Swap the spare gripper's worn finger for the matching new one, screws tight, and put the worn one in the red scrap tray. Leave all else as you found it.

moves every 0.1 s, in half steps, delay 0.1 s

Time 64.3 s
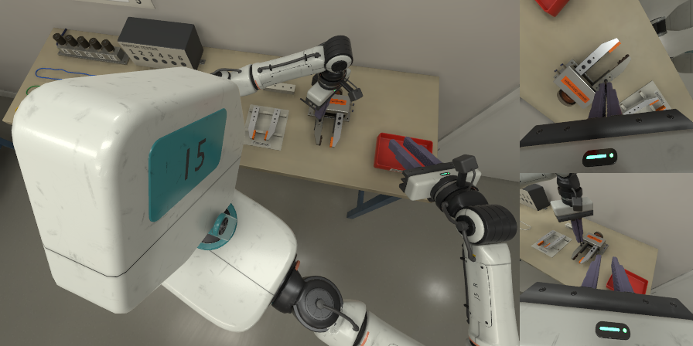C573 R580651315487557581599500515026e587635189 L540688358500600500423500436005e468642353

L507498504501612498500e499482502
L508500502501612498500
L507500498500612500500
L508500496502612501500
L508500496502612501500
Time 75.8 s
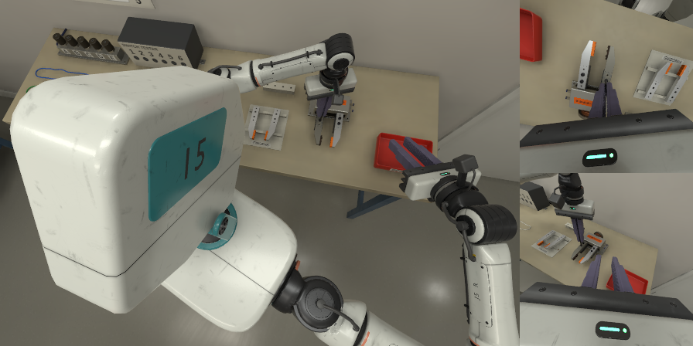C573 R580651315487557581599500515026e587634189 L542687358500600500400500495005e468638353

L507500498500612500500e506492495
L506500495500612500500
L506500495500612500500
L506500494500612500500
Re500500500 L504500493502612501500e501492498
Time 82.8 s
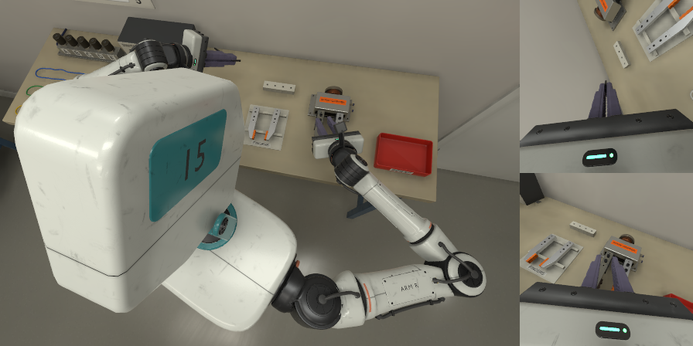C573 R542685351492558581600500510026e595650238 L471661396562561549463578450005e361640346

L482494511
L495500503502500501500
hold
hold
R499508510
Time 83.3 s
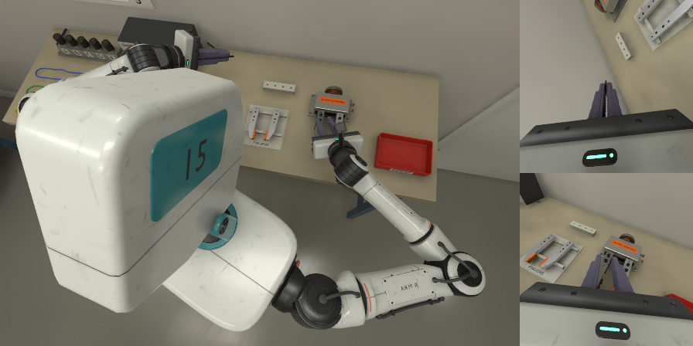C573 R542685351492558581600500510026e595650238 L467660398562558553463581455005e355634339

R500518521
R498528527
R499532529
R498526520
R499514510
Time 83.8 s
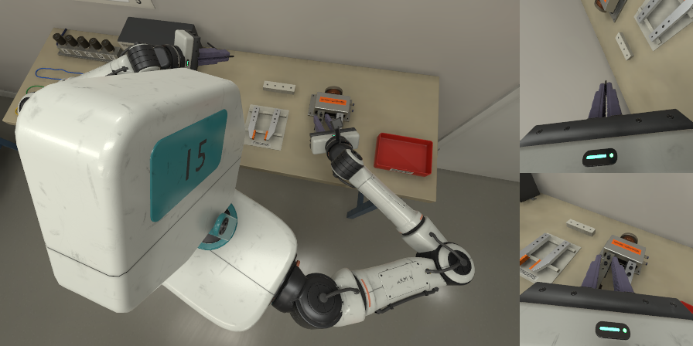C573 R542692357492558581600500510026e593654243 L467660398562558553463581455005e355634339

hold
R500502500
R500502500500500500474
R500500500
hold
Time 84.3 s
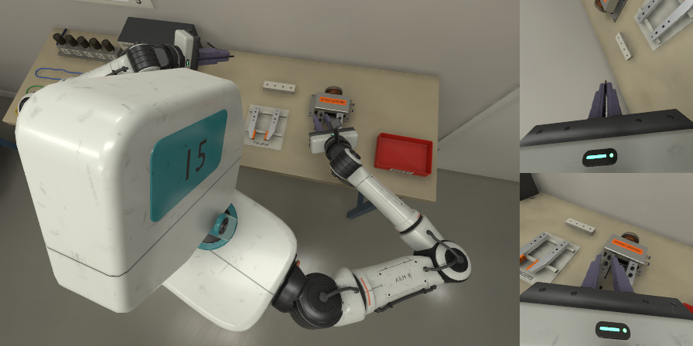C573 R541693358492558581600500510026e593655244 L468660398562558553463581455005e355634339

hold
hold
hold
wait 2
R500496500e502490501
R500490500
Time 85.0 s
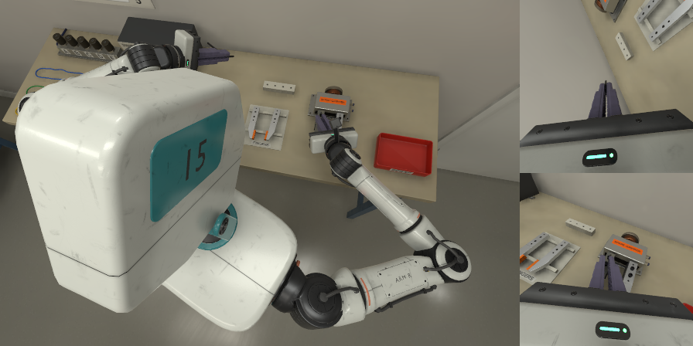C573 R541693358492558581600500510009e593655244 L467660398562558553463581455005e355634339

R500480500 L500500500
R500470500
R497468501
R491470503500498500500
R471482514500494500500
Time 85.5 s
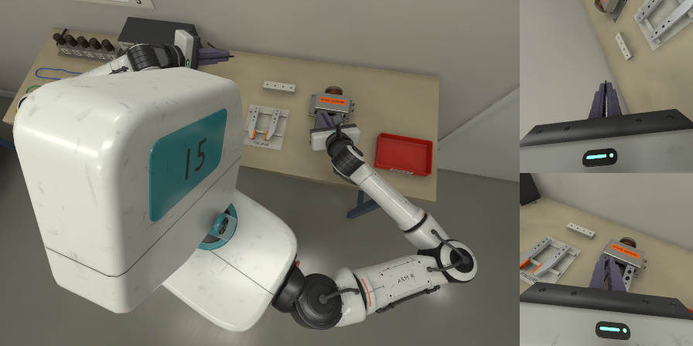C573 R541687358492558581600500510009e593651245 L467660398562558553463581455005e355634339

R446494527500488500500
R419510540500482500500e478506564
R402522547502478501500e466514575
R394526551502478501500e459518579
R392528550500476500500e453516577
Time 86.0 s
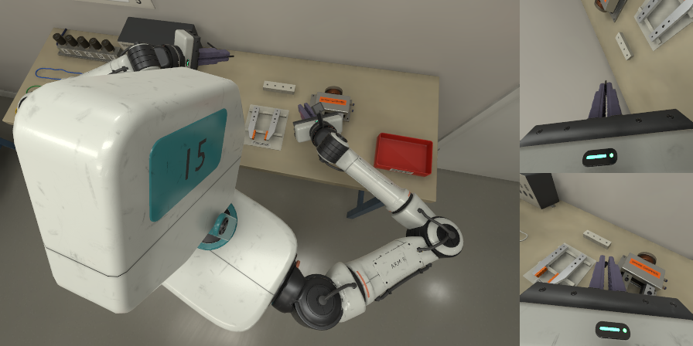C573 R524687367481558579597500523009e588652259 L467660398562558553463581455005e355634339

R398526546500476500500e451512571
R408524540502480501500e452510560 L500500500
R432518531502486501500
R459510519500490500500
R483506507
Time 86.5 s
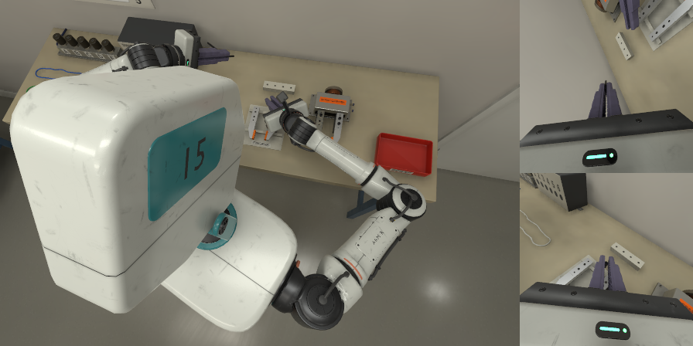C573 R498693379467558574591500541009e575655277 L467660398562558553463581455005e355633339

R495500503
hold
hold
R487502494
R473502487
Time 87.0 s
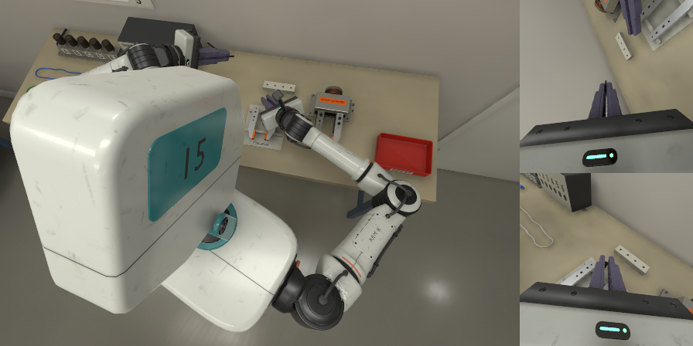C573 R495694380465558574590500543009e574655279 L468660398562558553463581455005e355633339

R460504479
R455506478
R467508484
R481510492
R493512496
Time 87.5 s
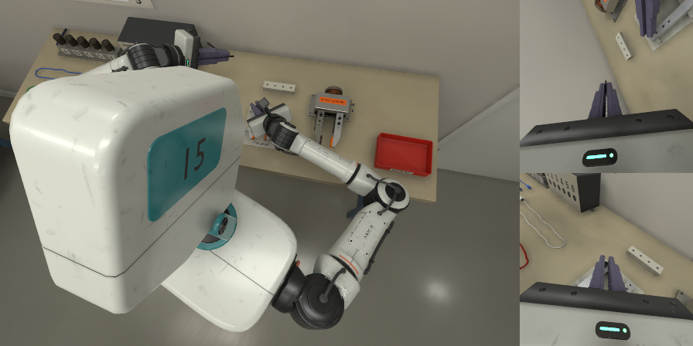C573 R486695375465558574590500543009e570660281 L467660398562558553463581455005e355633339

R500510500
R502510501
R500512500
hold
hold
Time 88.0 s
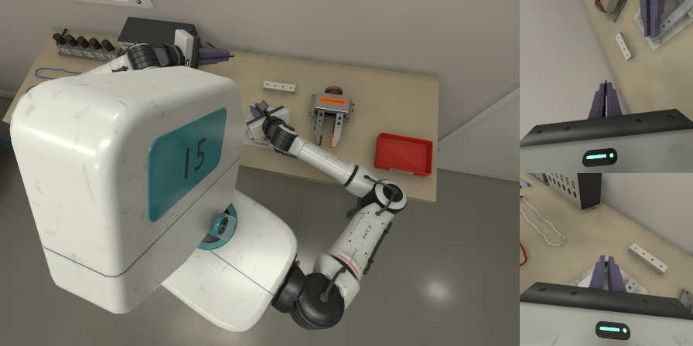C573 R485698375465558573590500543009e569662281 L468660398562558553463581455005e355633339

R500500500
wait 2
R500504500
R500508500
R500508500
R500506500500500500513
hold
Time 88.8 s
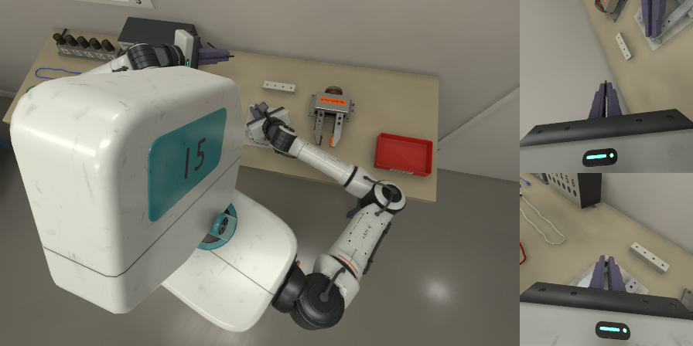C573 R485700375465558573590500543009e569663280 L468660398562558553463581455005e355633339

hold
hold
hold
hold
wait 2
R500494500
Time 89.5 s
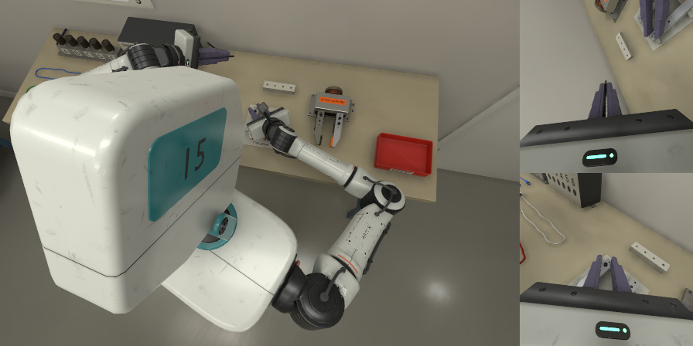C573 R485700375465558573590500543022e569663280 L468660398562558553463581455005e355633339

R500488500e503488503
R503478499e508482502
R509470497500502500503e511482499
R530468491500506500500e521482488
R555470484500510500500e536482471
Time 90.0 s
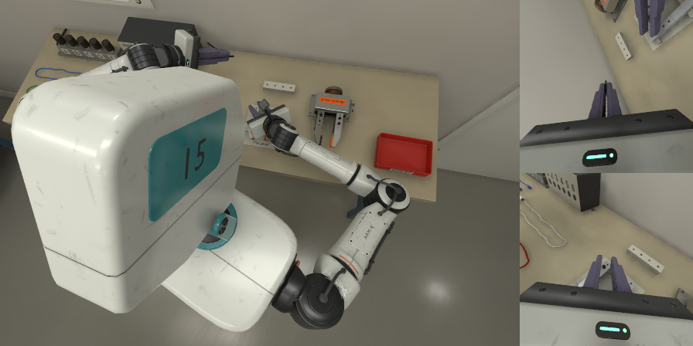C573 R487695374466558574591500542022e570660281 L467660398562558553463581455005e355633339

R581476475500514500500e548484454
R600480468500516500500e555486438
R609480465500518500500e554486429
R612482464500520500500e551482424
R614482464500520500500
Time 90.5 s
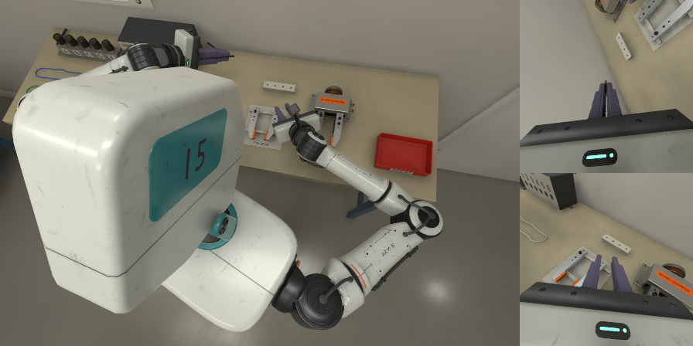C573 R513688366477558578596500528025e583655266 L468660398563558553463581455005e355633339

R611484465500520500500
R602488467498518499500
R588494473498516499500
R560498481500510500500e514486454
R535504490500506500500
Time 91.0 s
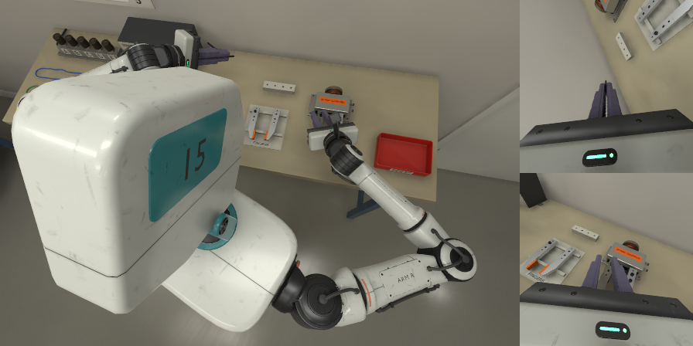C573 R540685357491558581599500511025e593652245 L468660398562558553463581455005e355633339

R514504496
R504502499
R500500500
hold
R499500502
R499508510
R498518520
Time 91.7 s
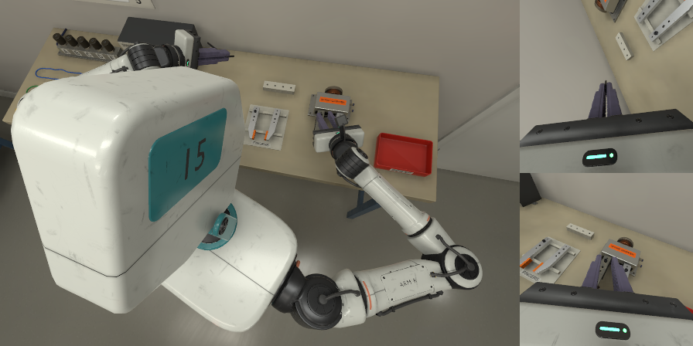C573 R543685356492558581600500510025e594650242 L468660398562558553463581455005e355633339

R496528528
R495530530
R498524520
R500516508
R501506503
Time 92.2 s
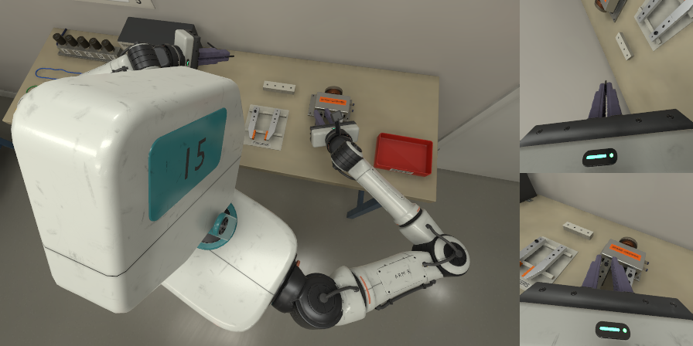C573 R542692363492558581600500510025e592655247 L468660398562558553463581455005e355633339

hold
hold
R500500500500500500475
hold
hold
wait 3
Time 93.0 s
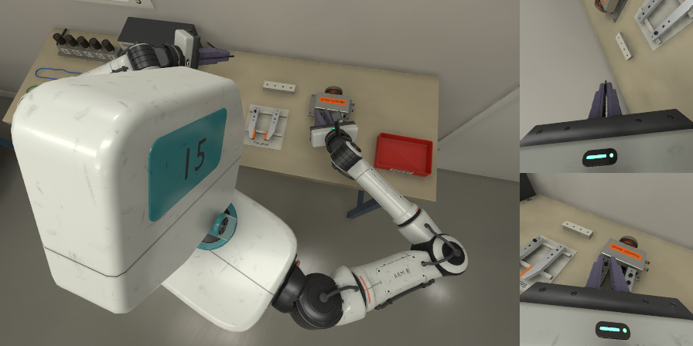C573 R543693363492558581600500509009e592655247 L468660398562558553463581455005e355633339

hold
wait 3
R499496502
R499490502
R498480499
R498472499
